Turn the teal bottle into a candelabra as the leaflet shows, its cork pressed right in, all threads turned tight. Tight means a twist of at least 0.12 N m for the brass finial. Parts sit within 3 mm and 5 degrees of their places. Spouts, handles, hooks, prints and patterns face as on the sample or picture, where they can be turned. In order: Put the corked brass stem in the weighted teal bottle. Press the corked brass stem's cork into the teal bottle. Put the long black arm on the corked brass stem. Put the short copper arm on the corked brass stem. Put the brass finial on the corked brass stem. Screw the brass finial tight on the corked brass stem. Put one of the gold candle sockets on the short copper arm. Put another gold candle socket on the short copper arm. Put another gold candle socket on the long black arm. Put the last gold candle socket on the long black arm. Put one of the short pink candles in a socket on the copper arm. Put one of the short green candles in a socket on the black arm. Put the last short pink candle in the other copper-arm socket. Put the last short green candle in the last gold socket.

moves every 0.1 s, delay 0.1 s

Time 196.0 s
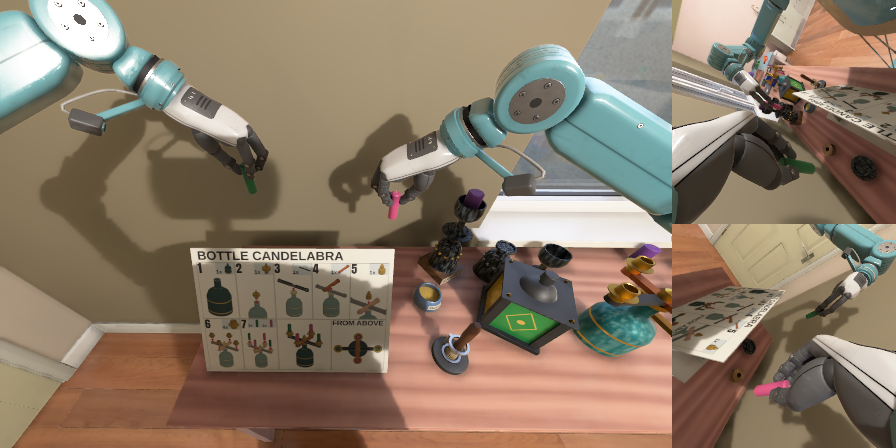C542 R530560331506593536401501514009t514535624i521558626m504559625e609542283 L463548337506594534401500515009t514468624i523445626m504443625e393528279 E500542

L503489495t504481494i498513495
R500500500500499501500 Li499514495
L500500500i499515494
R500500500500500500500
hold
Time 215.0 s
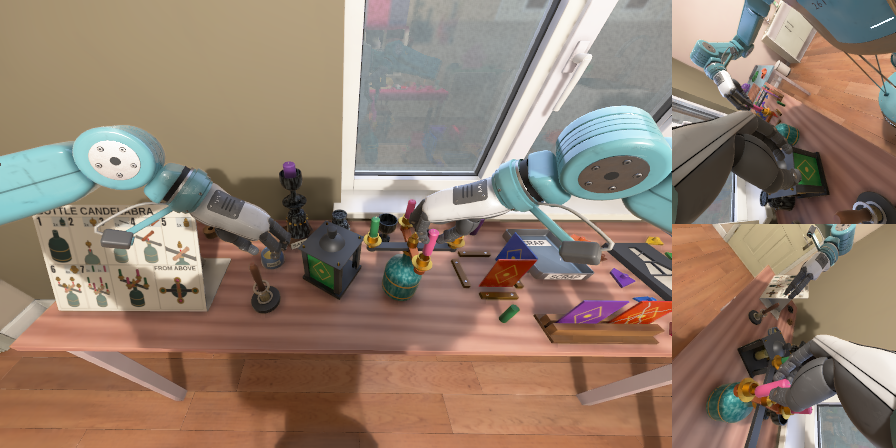C542 R546572318509595530405500530009t515535624i521559626m504559625e625547266 L470577315508597525401504514024t515473624i521433625m504433625e383539271 E500542

R501501500495500506500
R501501500496500505500
R500502500497500503500
R500504500
R500507500
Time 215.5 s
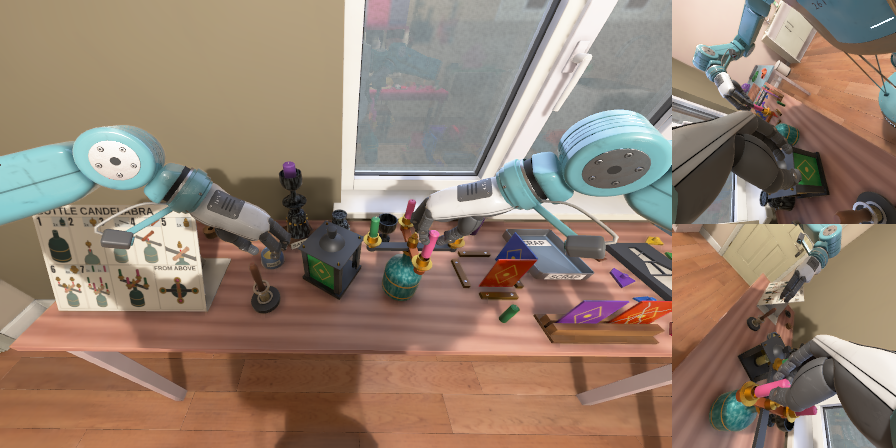C542 R546573318502597523405495531009t515535624i521559626m504559625e626548264 L470577315508597525401504514024t515473624i521433625m504433625e383539271 E500542

R500508500
R500509500
R500511500
R500512500
R500512500
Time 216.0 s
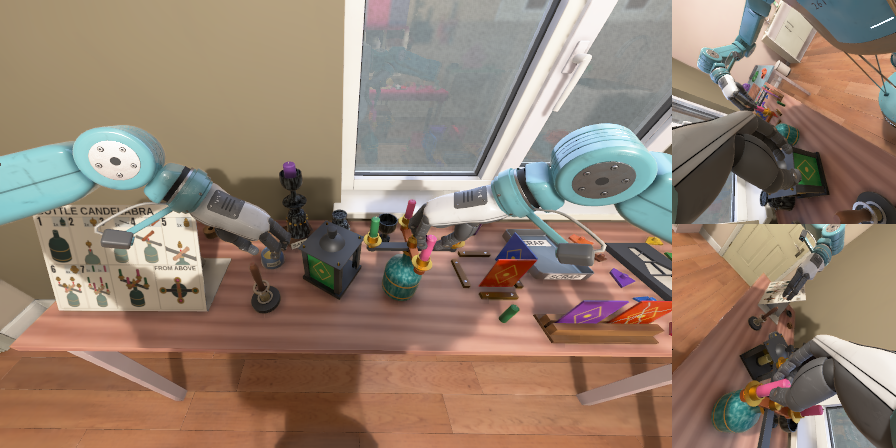C542 R546576318502597523405494531009t514535624i521559626m504559625e626549264 L470577315508597525401504514024t515473624i521433625m504433625e383539271 E500542

R501511500
R501509500
hold
hold
hold
hold
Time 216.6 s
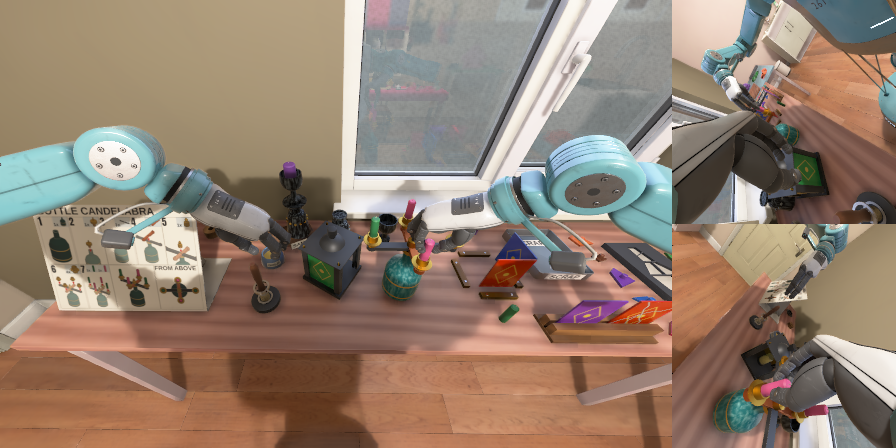C542 R546579318502597524405494531008t514535624i521558626m504559625e626550263 L470577315508597525401504514024t515473624i521433625m504433625e383539271 E500542

Rt504518494i499486494
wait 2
R500505500t502509497i500493498m500497499
R500504500t499500500i500500501m500500501
R500503500t500499500i500501500m500501500
R501501500t500499500i500502500m500502500
R501500500t500498500m500503500
R500498500t500498500i500503500m500503500
